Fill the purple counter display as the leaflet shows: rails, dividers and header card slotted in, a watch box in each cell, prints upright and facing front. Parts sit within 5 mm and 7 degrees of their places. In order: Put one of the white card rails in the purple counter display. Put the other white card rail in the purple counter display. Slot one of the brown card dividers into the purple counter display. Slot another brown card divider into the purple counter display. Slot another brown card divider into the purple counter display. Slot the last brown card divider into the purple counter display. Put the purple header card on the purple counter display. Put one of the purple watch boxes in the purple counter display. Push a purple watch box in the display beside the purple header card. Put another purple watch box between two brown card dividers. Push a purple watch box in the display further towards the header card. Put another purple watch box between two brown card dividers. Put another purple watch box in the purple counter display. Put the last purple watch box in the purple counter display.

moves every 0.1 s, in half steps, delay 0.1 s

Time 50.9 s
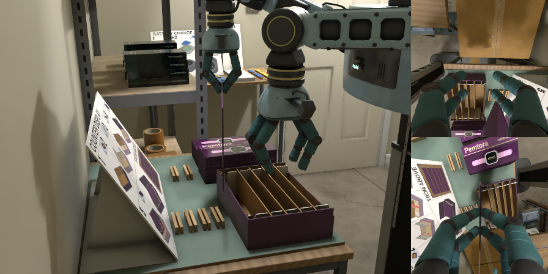C519 R513557490501600500600499505000t519495630i519508630m481507630r481494630e539503563 L535572419500600500403500478044t519530631i519470631m481470631r481530631e606515388

R531546474498474500500
R520526489
hold
R504502501498500500500
R502500501
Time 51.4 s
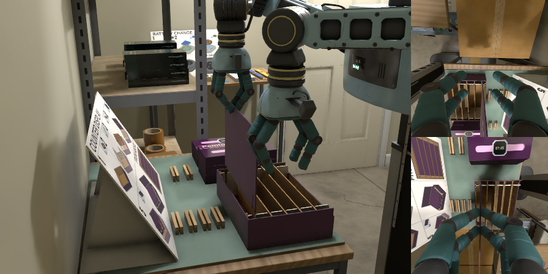C519 R518565484500600499598500521000t519495630i519508630m481507630r481494630e538507559 L535572419500600500403500478044t519530631i519470631m481470631r481530631e606515388

hold
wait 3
R499498506 L501498506
hold
hold
hold
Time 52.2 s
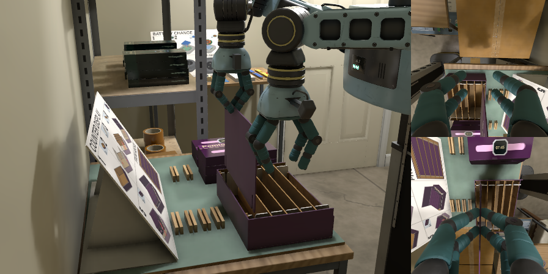C519 R517565485500600499598500521000t519495630i519508630m481507630r481494630e538507560 L535572419500600500403500478044t519530631i519470631m481470631r481530631e606515388

L502498501
hold
R502500501
R502504501500496500500
R500510502498494500500
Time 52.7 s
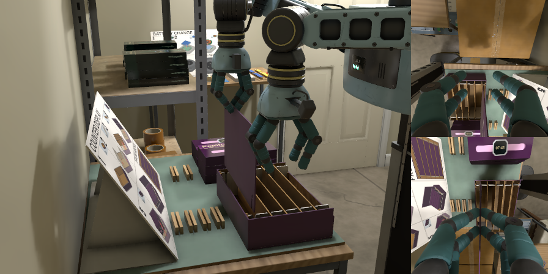C519 R517565485500600499598500521000t519495630i519508630m481507630r481494630e538507560 L535572419500600500403500478044t519530631i519470631m481470631r481530631e606515388

R500512502
R500516502
R503524503
R503534503
R503546503
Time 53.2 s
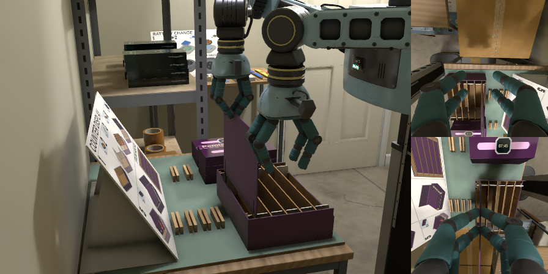C519 R517569484500600498597500524000t519495630i519508630m481507630r481494630e537509560 L535572419500600500403500478044t519530631i519470631m481470631r481530631e606515388

R500556502
R502564501
R500566502
R503552503e496516491
R503534503t500512494i500479488r500519489e499508494
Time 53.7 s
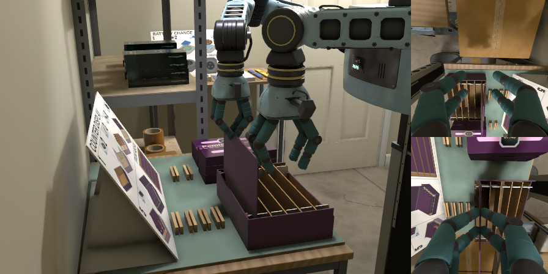C519 R517582484500600498597500524000t519495630i519508630m481507630r481494630e535514559 L535572419500600500403500478044t519530631i519470631m481470631r481530631e606515388

Re499504496
Rt500509496i500483492m500484492r500515492
R501496504t500503499i500494498m500494498r500505498
R501488504t500499500i500501500m500501500r500499500
R501462504t500497500i500503500m500503500r500497500
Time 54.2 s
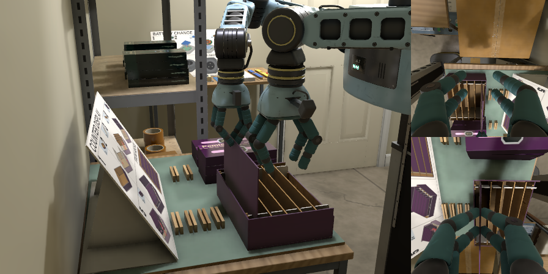C519 R517585484500600498597500524000t519494631i519509631m481508631r481493630e535515559 L535572419500600500403500478044t519530631i519470631m481470631r481530631e606515388

R503438503500498500500t500495500i500505500m500505500r500495500
R508442515500490500500t500491500i500508500m500508500r500492500
R513462530500478500500t500493500m500506500
R525480562502454501500t500484500i500516500m500516500r500484500
R534486591502430501500t500475500i500526500m500525500r500474500
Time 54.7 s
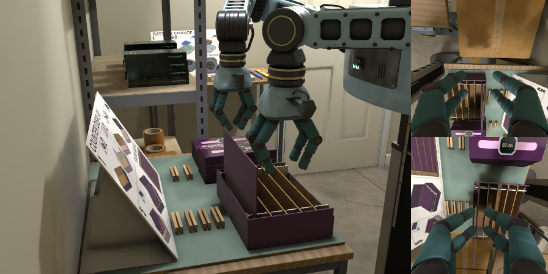C519 R518576486500600498596500529014t519486631i519516631m481515631r481486631e536511562 L535572419500600500403500478044t519530631i519470631m481470631r481530631e606515388

R547494622502406501500t500466500i500534500m500534500r500466500
R556508639502392500500t500463500i500539500m500539500r500462500
R556538643502382500500t500475500i500527500r500471500e528526635
R555566635504380499500t500486499i500515499m500516499
R551588621504382499500
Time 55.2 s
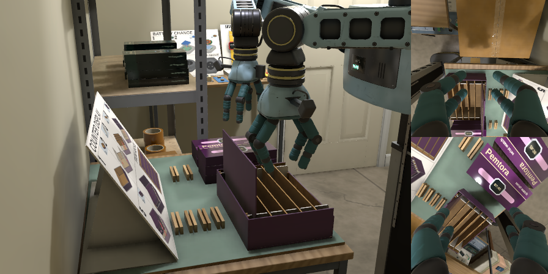C519 R529578514499600498548502587106t519439632i519562632m481561632r481440632e539512587 L535572419500600500403500478044t519530631i519470631m481470631r481530631e606515388

R546594608504390499500
R540578589504410499500
R531556569502432500500
R520530542502460500500
R511514522502480500500
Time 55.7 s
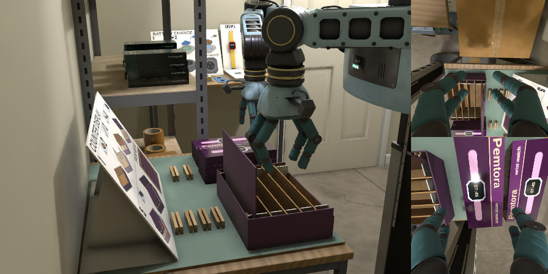C519 R537594533500600499483501599111t519436631i519564631m481563631r481436631e548523607 L535572419500600500403500478044t519530631i519470631m481470631r481530631e606515388

hold
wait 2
R502500501
hold
R502502501 L503498503
R502510501 L501492514505494497500
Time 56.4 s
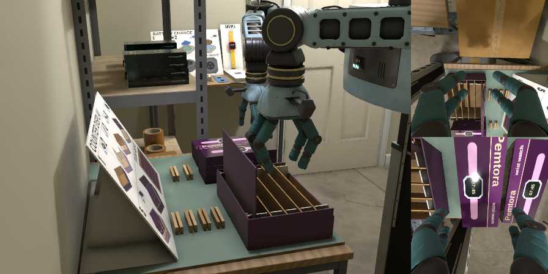C519 R538596536500600500475500597111t519436631i519564631m481563631r481436631e549524609 L535572419500600500403500478044t519530631i519470631m481470631r481530631e606515388

R502524501 L499484531513484493500
R503544503 L498470560523468484500
R501560504e491516490 L495458590533454476500e457482525
R503568503498502500500e489518488 L493444619543440463500e444482534
R503564503t500506500i500495500m500495500r500505500 L492436638549432454500e439484539
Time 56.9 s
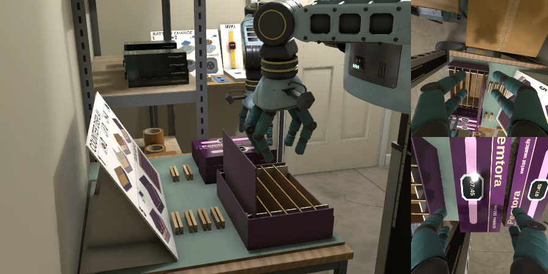C519 R538603536500600500475500597111t519436631i519564631m481563631r481436631e548526609 L535568428507599512408511463044t519530631i519470631m481470631r481530631e601514390

R503544503t500512500i500489500m500489500r500511500 L491432646549430445500e434488544
R502524501t500512500i500489500m500489500r500511500 L491432644547432439500
Rt500510500i500489500m500490500r500510500 L493440627540444441500
R502502501500500500500t500505501i500494501m500494501r500505501 L495452602531456449500
R502494501t500516502i500476503m500476503r500522503 L498470568521472466500
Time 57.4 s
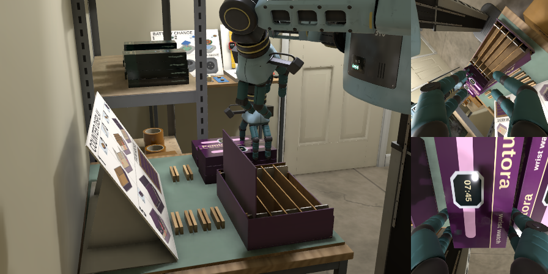C519 R538612536500600500476500597093t519446631i519556631m481556631r481445631e547529607 L533554459528581551448558437045t519530631i519470631m481470631r481530631e588511399

R502480501t500527500i500459499m500459499r500539499 L499482539512484481500
R502454501498496500500t500531499i500454496m500454496r500544496 L502492516506492492500
R501428504497490503500r500543496 L503496505
R495420515493472506500
R485424532488454509500
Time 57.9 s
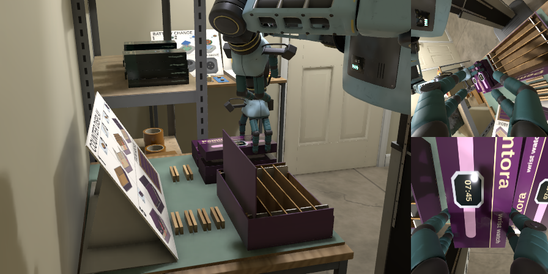C519 R538607537500600499474501597088t519448631i519553632m481553632r481448632e549527609 L533549468532571562467570437045t519530631i519470631m481470631r481530631e585512402

R471428550483428516500
R458426557479410524500
R451420528480400529500
R451418485482396535500
R462428437483396541500
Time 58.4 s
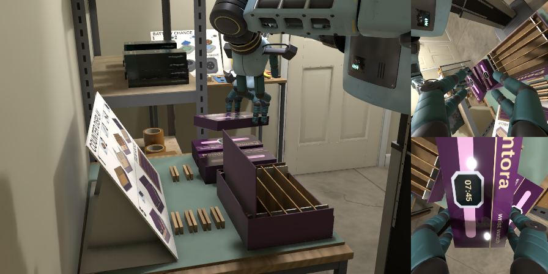C519 R531589545492598483428506569088t519448631i519553632m481553632r481448632e566527624 L533549469532571563467570437045t519530631i519470631m481470631r481530631e585512402

R475440405484396547500e470474478
R488452390488398552500
R497456384489402556500
R501460383490404560500
R503462382492406563500
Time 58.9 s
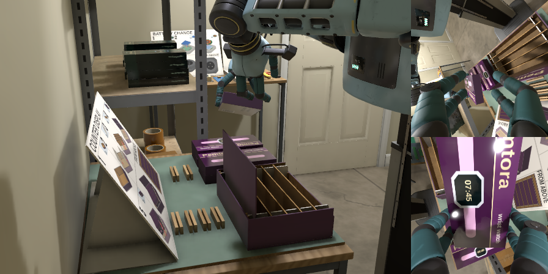C519 R525577529481591464402482505088t519448631i519553632m481553632r481448632e560523619 L533549468532571563467570437045t519530631i519470631m481470631r481530631e585512402

R503464382494410569500e450478444
R504464386496414571500e453474441
R503464401497428564500e461478448
R502468421498442554500
R502476448499462537500
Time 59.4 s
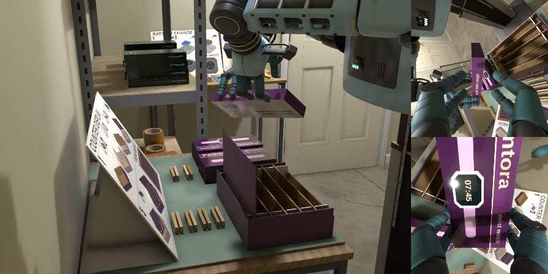C519 R524568501470577443445437445088t519448631i519553632m481553632r481448632e550517608 L533549468532571563467570437045t519530631i519470631m481470631r481530631e585512402

R501486471499478521500
hold
hold
R502498500498500500500
hold
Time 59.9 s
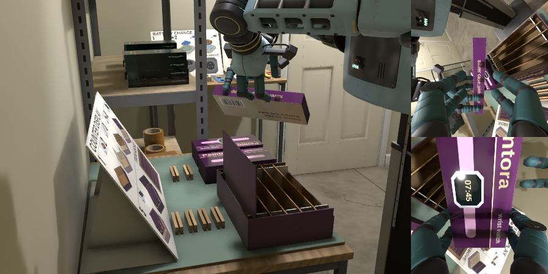C519 R523564494468571437467430437088t519448631i519553632m481553632r481448632e547516604 L533549468532571563467570437045t519530631i519470631m481470631r481530631e585512402

hold
hold
hold
hold
R504498499 L504500499
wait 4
L505504505
L509510512
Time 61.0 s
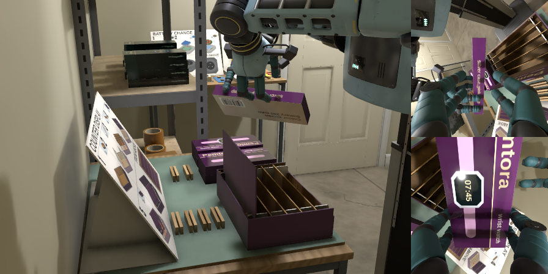C519 R523564493467571437467429437088t519448631i519553632m481553632r481448632e547516604 L533550468532571563467570437045t519530631i519470631m481470631r481530631e585512402

L513520522500502500500
L515528529
L518532531
L515530529498502500500t500494500i500506500m500506500r500494500
L513522520t500488500i500512500m500512500r500488500
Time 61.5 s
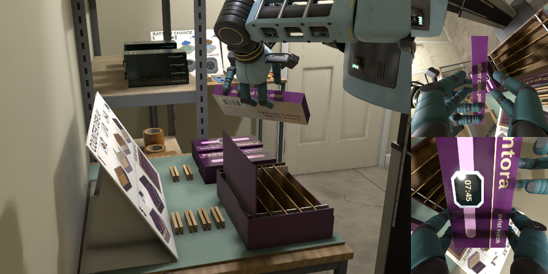C519 R523564493467571437467429437088t519448631i519553632m481553632r481448632e547516604 L535555473533571562467570437044t519530631i519470631m481470631r481530631e585513402

L509512512t500488500i500512500m500512500r500488500
L505504505t500488500i500512500m500512500r500488500
Lt500498499i500505499m500505499r500496499
Lt500489495i500519492m500519492r500482492
Rt500522500i500467499m500466499r500532499 Lt500480489i500533482m500532482r500469483
R502498501t500507501i500489501m500489501r500511501 Lt500475487i500537478m500536478r500464478
R506492507t500499500i500501500m500501500r500499500 Lt500476488i500536479m500535479r500465479
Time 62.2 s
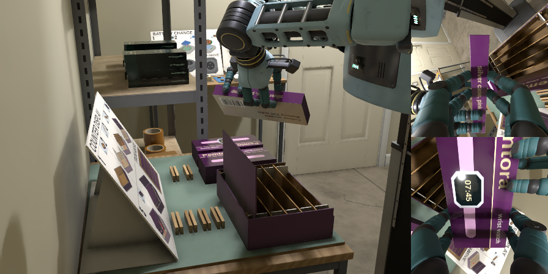C519 R523564493467571437467429437088t519448631i519553632m481553632r481448632e547516604 L536557475533572562466570437022t519519630i519481631m481481631r481519631e584514402

R516474523t500497500i500503500m500503500r500497500 Lt500477489r500466480
R524454540t500496500i500504501m500504501r500496501
R525452543496508493500t500489500i500510500m500510500r500489500
R521462538491518481500i500507499m500507499r500492499
R513474530485534464500t500495500i500504499m500504499
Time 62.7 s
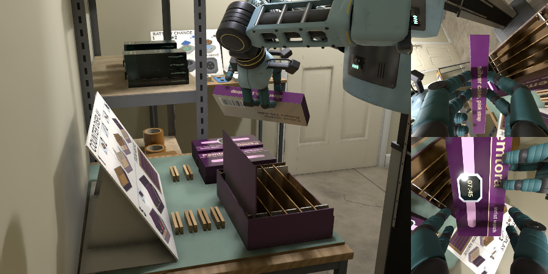C519 R526558499467571437466429438102t519441631i519560632m481560632r481441632e551516609 L536557475533572561466570437021t519518630i519481631m481481630r481518630e584514402

R508484525479550447500t500507500i500496499m500496499r500504499
R506492527472564433500t500513501i500489500m500489500r500511500
R507496531469574423500t500512500i500489500m500489500r500511500
R506500534468580419500t500511500i500489500m500489500r500511500e525514527
R506504534470582419500t500511500i500489500m500489500r500510500e524510521
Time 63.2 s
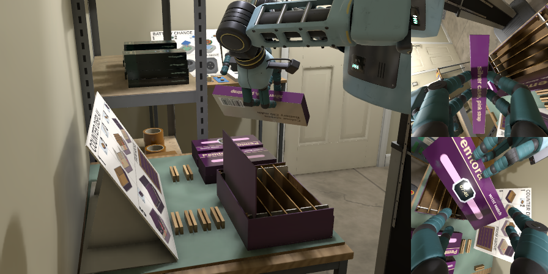C519 R528555505472572437422444472092t519447632i519555631m481555631r481445632e556518615 L536557475533572561466570437021t519518630i519481631m481481630r481518630e584514402

R503508532472582418500t500511500i500489500m500489500r500510500e524510523
R503512532472582418500t500511500i500489500m500489500r500510500
R503514530474582418500t500511500i500489500m500489500r500510500
R505516530476584417500t500511500i500489500m500489500r500511500
R505520528478584417500t500505500i500489500m500489500r500511500
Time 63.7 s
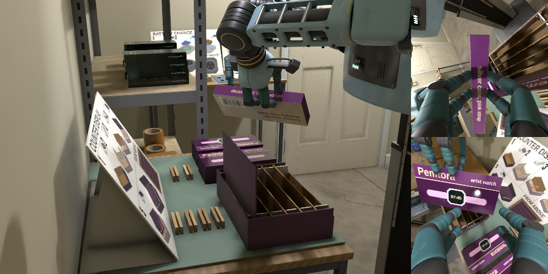C519 R529557512478574436407503536060t519463631i519540631m481540631r481459632e562521621 L536557475533572561466570437021t519518630i519481631m481481630r481518630e584514402

R506522525480584416500t500505500i500495500m500495500r500511500
R505524521480584416500t500504500i500495500m500495500r500505500
R507526519483586418500t500502499i500497499m500497499r500502499
R506528515485586417500t500507498i500488497m500488497r500510497
R507530513486586417500t500501500i500497500m500497500r500502500e505504503
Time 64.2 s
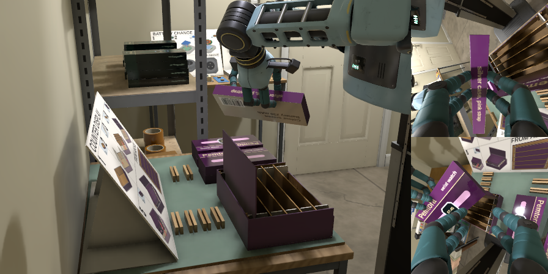C519 R529561517484575436457553573042t519472632i519530632m481530632r481471632e566525624 L536557475533572561466570437021t519518630i519481631m481481630r481518630e584514402

R508532508488586416500e500500500
R508532506489588418500i500503501m500503501
R509532502491588418500r500499500 L504488499499502504500
R510532500493588417500 L509476496496506511500
R511532495493586417500 L528452487491512525500
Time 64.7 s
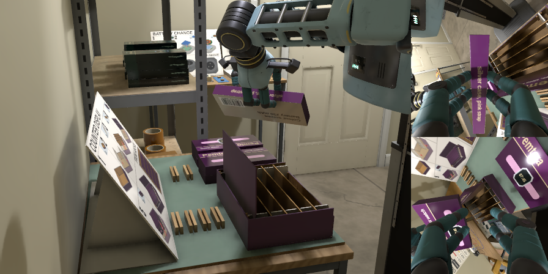C519 R531569520491577436553558562037t519473631i519526631m481526631r481473631e567526625 L536557475533572561466569437021t519518630i519481631m481481630r481518630e584513402

R511532493495586419500 L551436472484520537500
R512530491497588418500 L589442450475530551500
R514530489499588418500e480490486 L620466433467540559500
R513530487501588418500 L627516431461548563500
R513528487501588418500 L609562441457552560500e600514454
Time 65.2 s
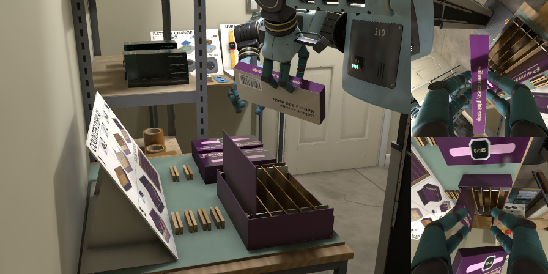C519 R533577519498578437600508506037t519473631i519527631m481527631r481473631e564526623 L549547468518587546438546437021t519518630i519481631m481481630r481518630e599507394

R511530487503590419500 L549602480451554555500e526502490
R510530489505590419500 L486620520448554549500t500478490m500535479e449480528
R507530494506588421500 L444614548450550541500e393466562
R508530498507582424500 L433598557454544533500e381466580
R510524500506570437500 L449572545465534525500e406478570
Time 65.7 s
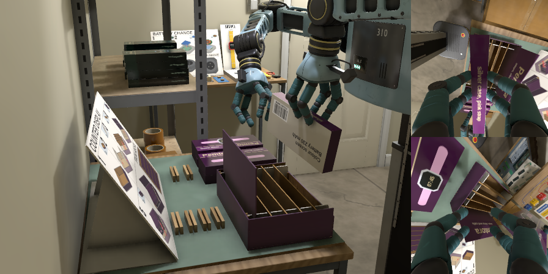C519 R535583515504579438568453444037t519473631i519527631m481527631r481473631e560525620 L556568463491599510408495461021t519518630i519481631m481481630r481518630e601506394

R513518501505556450500 L472550527477522518500e440488551
R510510500503536469500 L490526511488512511500e471496525
R506504501502520483500 L500510502
hold
R502500500
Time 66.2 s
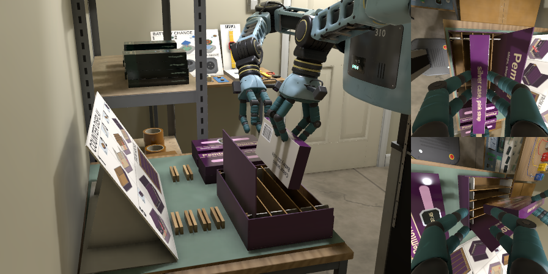C519 R536587516508578438522438424037t519473631i519527631m481527631r481473631e559525619 L549578469479598495405478479021t519518630i519481631m481481630r481518630e588502404

hold
hold
hold
L502508500500500502500
L500522500
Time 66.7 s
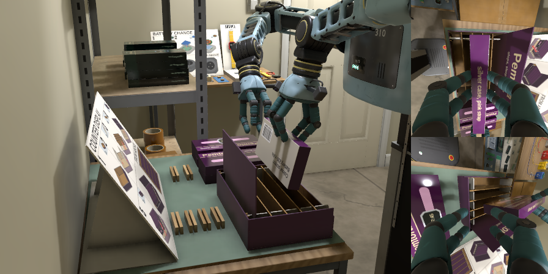C519 R536587516508578438521438424037t519473631i519527631m481527631r481473631e559525619 L549579469479598495405478479021t519518630i519481631m481481630r481518630e588502404

L500538500501500504500
L498544500499498504500
L500542500
L502534500
L504522499500500502500
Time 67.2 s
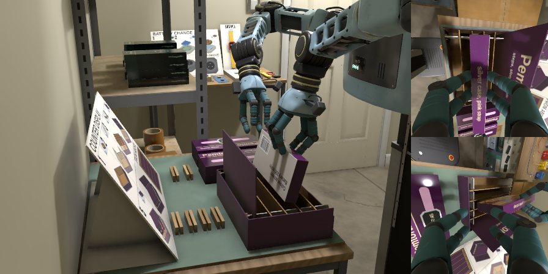C519 R536587516508578438521438424037t519473631i519527631m481527631r481473631e559525619 L548586469477597495405476479021t519518630i519481631m481481630r481518630e585505405

L506514499
L506506501
L506502501501500498500
L493506497503500485500
L478512495506500474500
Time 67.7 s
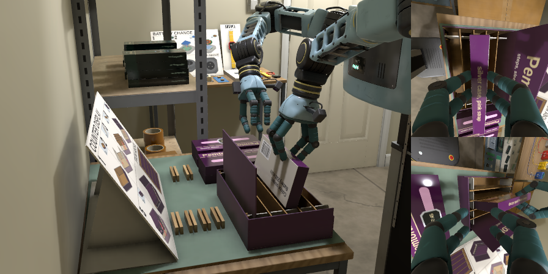C519 R536587516508578438521438424037t519473631i519527631m481527631r481473631e559525619 L549590469477597495405477479021t519518630i519481631m481481630r481518630e584507405

L470520493509500467500
L470526493509500469500
L480532494507500478500
L489538496503500487500e482520510
L498548499
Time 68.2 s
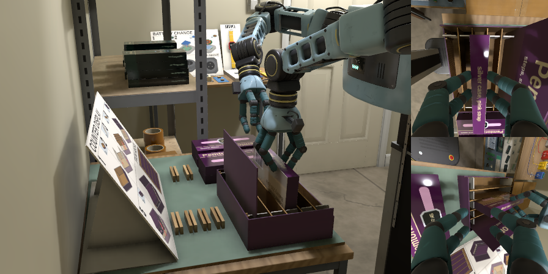C519 R536587516508578438521438424037t519473631i519527631m481527631r481473631e559525619 L543596468499600500402499478021t519518630i519481631m481481630r481518630e580513406

L501556498
L502546500t500479491i500536478
L502532500
L502514500
Lt500484494i500528485m500528486r500473487
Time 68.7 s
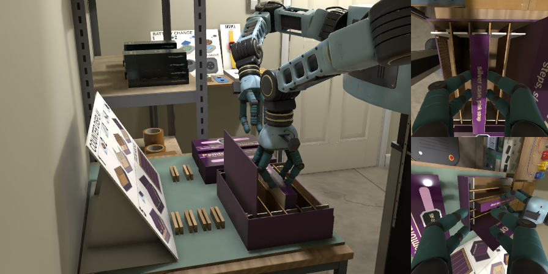C519 R536587516508578438521438424037t519473631i519527631m481527631r481473631e559525619 L543605468500600500402500478021t519518630i519481631m481481630r481518630e577517408

L504498499t500494498i500510496m500510496r500490496
L504488499t500501500i500499500m500499500r500501500
L502460500t500503500i500497500m500497500r500503500
L501436498502498500500t500501500i500500499m500499500r500501500
L504438493504490501500t500502500i500499500m500499500r500502500
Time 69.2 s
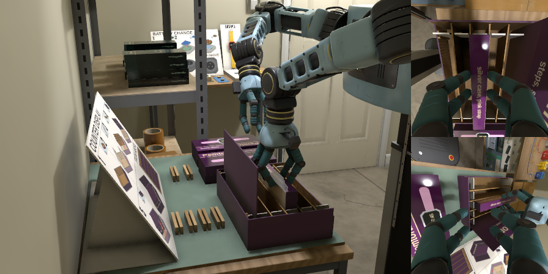C519 R536587516508578438521438424037t519473631i519527631m481527631r481473631e559525619 L543604468500600500402500478026t519520630i519478631m481478631r481521630e578517408

L509458486509478502500t500504500i500495500m500496500r500505500
L514478472519454504500t500505500m500495500
L518488457531432503500t500504500r500504500
L525492441543408498500t500503501e607526415
L529494431552394492500
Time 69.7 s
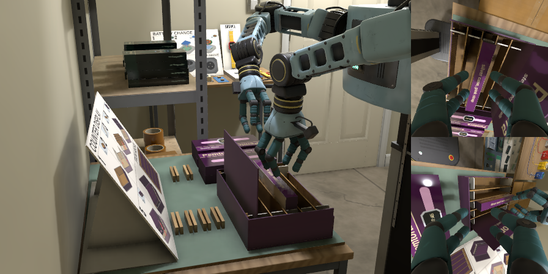C519 R536587516508578438521438424037t519473631i519527631m481527631r481473631e559525619 L544595464497599510410502456035t519525630i519474631m481474631r481525630e587515399

L532494429556388483500r500501500
L532494429560388476500
L529494433561396469500
L526496438558408466500
L521496450546428470500
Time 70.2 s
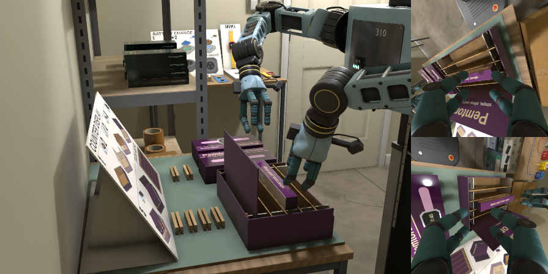C519 R537587516508578438521438424037t519473631i519527631m481527631r481473631e559525619 L550593450486589544472539412038t519527631i519473631m481473631r481527631e618526383

L516498463535448475500
L510498481521470485500
hold
L502498500
hold
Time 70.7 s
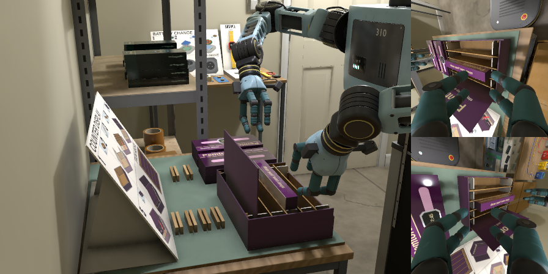C519 R536587516508578438521438424037t519473631i519527631m481527631r481473631e559525619 L553592443481578559513562423038t519527631i519473631m481473631r481527631e633532382

hold
R504508493 L501506504
R506520482 L500514510
R510540465 L498528519
R513556450 L496538526
R515566443 L494544528
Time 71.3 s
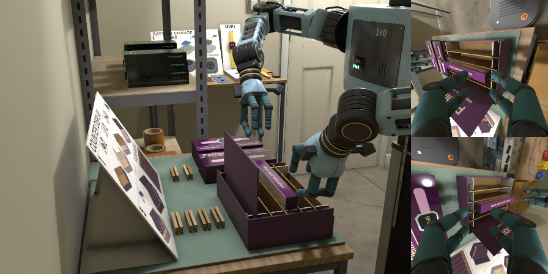C519 R537590513508579439521438424037t519473631i519527631m481527631r481473631e556525616 L553594444481578559513562422038t519527631i519473631m481473631r481527631e631531382

R517564442500500500500 L495542530498500500500
R517550449 L495534532
R515534457 L497524531
R511518469 L496512528
R508508480 L497504523500500500500
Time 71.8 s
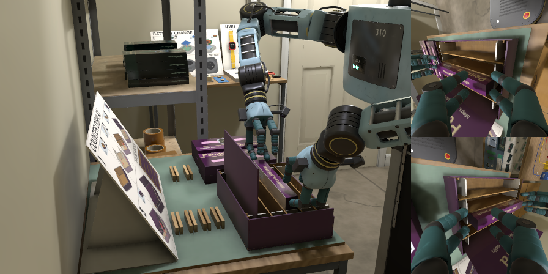C519 R540603501508579439521439424037t519473631i519527631m481527631r481473631e544526603 L551603451481579559513561422038t519527631i519473631m481473631r481527631e623531382

R505500488
R503498495 L500498510r500500501
R503488497 L501488506
R504476499 L501476506
R502456500r500503500 L501456506r500497500
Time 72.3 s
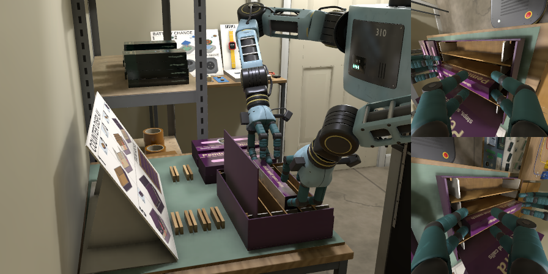C519 R540603498508579439521439424037t519473631i519527631m481527631r481471631e542526600 L550603453481579558513561422038t519527631i519473631m481473631r481530631e620531382

R502442501 L501442506r500495500
R502432501r500505500e513470513 L501432504r500494499
R502432501r500506499 L501432504r500493499
R500436500r500507499 L501436504r500492499
R498444500 L497444503r500492499
